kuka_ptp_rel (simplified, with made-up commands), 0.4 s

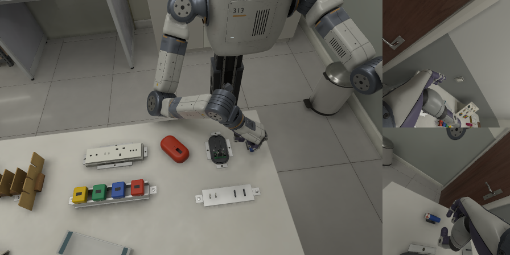R joints 34 21 -30 115 58 -93 -25, 473 -53 57, 7 0 -100, 23 97 1, 16, tips 17 24 106, 17 66 107, 6 43 73, -10 40 65, -21 39 58. L joints 65 22 -2 99 66 -87 100, 606 150 481, 15 -99 2, -91 -13 39, 96, tips 15 12 123, 21 -106 124, 4 -106 125, -13 -107 122, -28 -104 102. Torso joints 848. Camera 848 -258 768, -55 2 -84, 11 99 -5

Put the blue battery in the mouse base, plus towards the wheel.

R: PTP_REL {A1 0.29, A2 0.18, A3 -3.57, A4 0.22, A5 -0.50, A6 2.61, A7 -9.69}
R: GRIP(9.5)
R: SET_thumb({thumb_x -0.5, thumb_y 3.3, thumb_z -0.4})
R: SET_index({index_x 1.0, index_y -3.7, index_z -0.2})
R: SET_middle({middle_x 0.0, middle_y -1.0, middle_z -3.1})
R: SET_ring({ring_x 0.0, ring_y 0.0, ring_z -3.6})
R: SET_little({little_x -0.5, little_y -0.1, little_z -2.3})
